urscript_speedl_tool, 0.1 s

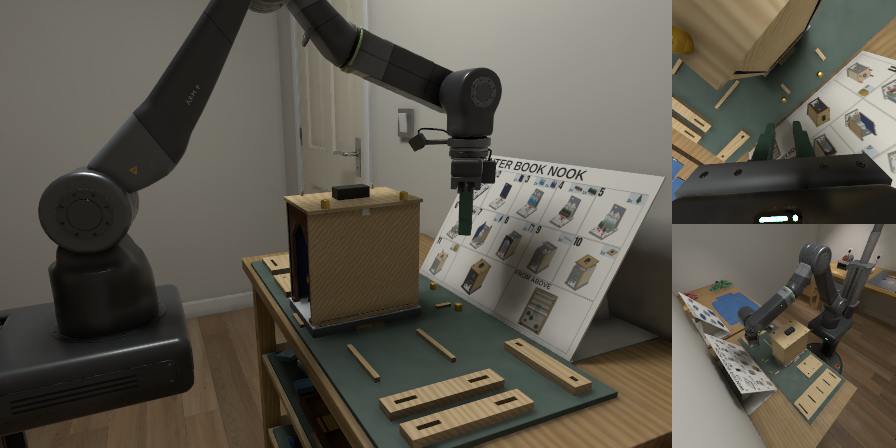R 220 208 786, 0 100 0, 31 0 95, 25. Base. Camera 377, -1 24 97, 100 3 0

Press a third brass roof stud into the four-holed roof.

speedl(in_tool([0.011, 0.004, 0.228, -0.03, 0.04, 0.18]), a=5)
rq_move(198)
set_base([0.000, 0.000, 0.00])
